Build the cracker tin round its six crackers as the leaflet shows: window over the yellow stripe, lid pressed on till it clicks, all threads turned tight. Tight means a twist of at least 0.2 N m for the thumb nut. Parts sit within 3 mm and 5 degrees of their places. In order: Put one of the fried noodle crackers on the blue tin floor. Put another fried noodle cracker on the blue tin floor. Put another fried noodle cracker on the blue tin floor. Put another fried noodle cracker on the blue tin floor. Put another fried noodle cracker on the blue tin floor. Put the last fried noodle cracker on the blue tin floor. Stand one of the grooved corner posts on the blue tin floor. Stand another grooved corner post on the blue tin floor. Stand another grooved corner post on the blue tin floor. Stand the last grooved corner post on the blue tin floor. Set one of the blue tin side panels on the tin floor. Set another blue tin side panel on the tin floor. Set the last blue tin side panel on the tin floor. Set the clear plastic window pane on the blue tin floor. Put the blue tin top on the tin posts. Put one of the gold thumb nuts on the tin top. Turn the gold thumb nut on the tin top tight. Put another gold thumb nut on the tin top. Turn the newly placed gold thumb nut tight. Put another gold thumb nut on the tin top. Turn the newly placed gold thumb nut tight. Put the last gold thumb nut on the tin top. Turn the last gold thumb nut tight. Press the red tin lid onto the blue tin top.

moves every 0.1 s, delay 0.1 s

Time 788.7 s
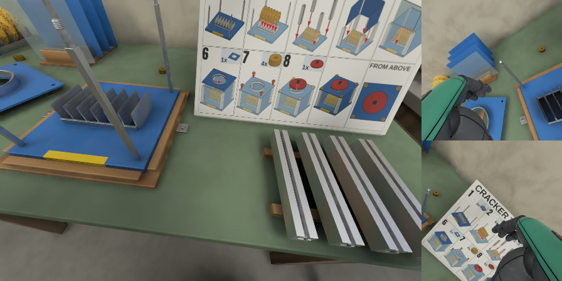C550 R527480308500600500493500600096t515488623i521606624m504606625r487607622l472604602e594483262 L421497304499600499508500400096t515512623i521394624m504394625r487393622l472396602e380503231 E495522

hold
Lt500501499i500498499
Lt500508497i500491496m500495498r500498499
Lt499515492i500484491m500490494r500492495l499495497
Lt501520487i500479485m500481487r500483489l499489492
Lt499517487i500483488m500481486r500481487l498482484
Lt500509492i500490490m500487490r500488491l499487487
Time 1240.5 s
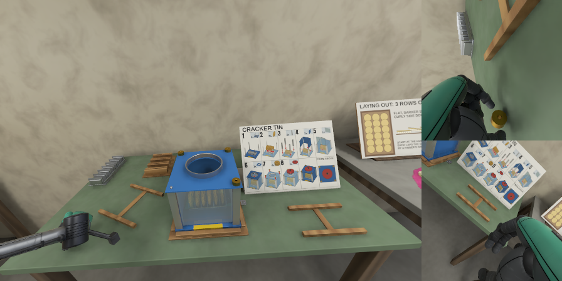C526 R615566258499600501489499599031t515524624i523570625m507570625r490540566l478539559e601520152 L375622331431571486520500402023t515479624i515427625m506457574r490460566l479461560e375540252 E523517

hold
hold
Lt500495500i499506500
Lt500489500i500511500
Lt500489500i500512500
Lt501497499i501504499
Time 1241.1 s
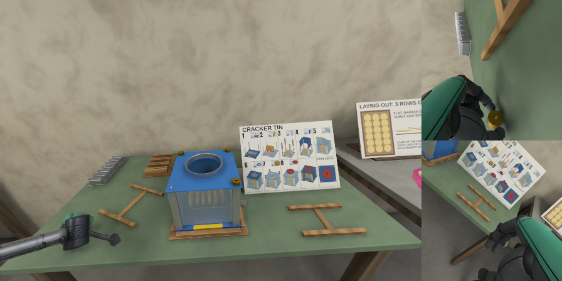C526 R615566258499600501489499599031t515524624i523570625m507570625r490540566l478539559e601520152 L375623331431571486520500402012t515472625i515435626m506457574r490460566l479461560e375540253 E523517

Lt501494498i501506498m500500498r500500498l500500498
Lt501491497i501509497m500500497r500500497
Li501508498l501500497
Lt500491498i501509498m500500497r500500497
Lm500500497r500500497l501499497
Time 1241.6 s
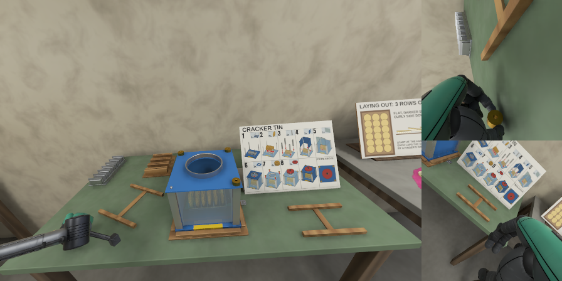C526 R615566258499600501489499599031t515524624i523570625m507570625r490540566l478539559e601520152 L375623331431571486520500402011t515471624i515435625m506456571r490460563l479461557e375540252 E523517

Lm500500497
L500496500m500500497r500500497l500500498
L500488500m500500497l500500498
L499485500501500496500m500500497r500499497l500500498e499502483
L497487500503500488500
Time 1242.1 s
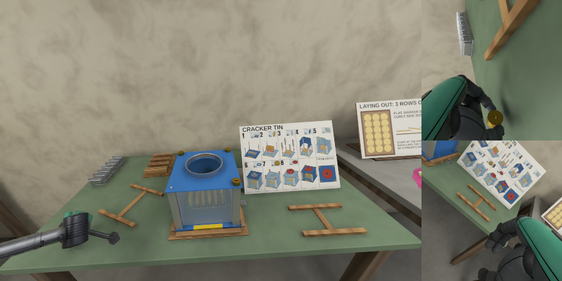C526 R615566258499600500489499599031t515524624i523570625m507570625r490540566l478539559e601520152 L375619331434574486521500402011t515472624i515435625m506456566r490460558l479460553e375540249 E523517

L496492499505500479500m500500497l500499498
L495495498506500473500
L495497498507500469500m500499498r500499499
L495498499507500468500
L494499499507500468500e505499474
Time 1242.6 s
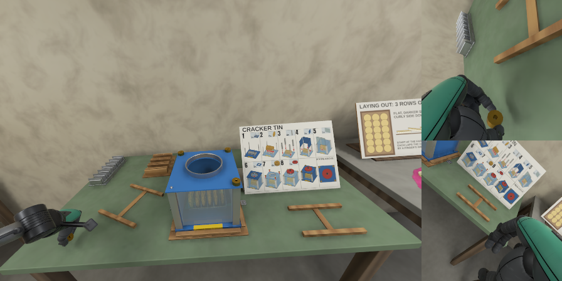C526 R615566258499600501489499599031t515524624i523570625m507570625r490540566l478539559e601520152 L375618330476597494521499402011t515472624i515435625m506455563r490458557l478459551e375540232 E523517

L494500499508500468500r499499499l500499500
L494500499508500468500
L493500499508500469500e502506492
L493501499507499469500e503525492
L494502498507499468500e506544492
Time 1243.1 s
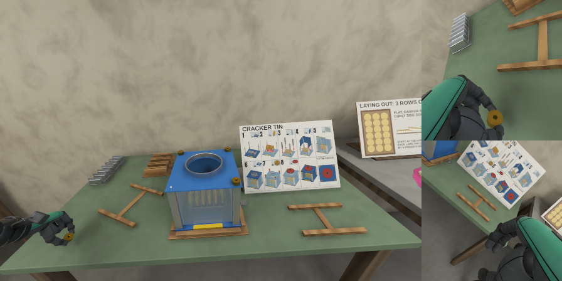C526 R615566258499600501489499599031t515524624i523570625m507570625r490540566l478539559e601520152 L374618330524597504521499402011t515472624i515435625m506455563r490458556l478458551e377543225 E523517

L495503498507500468500
L496504499508500470500
L498503500507500474500
L499502499505500480500
L499501499503500488500
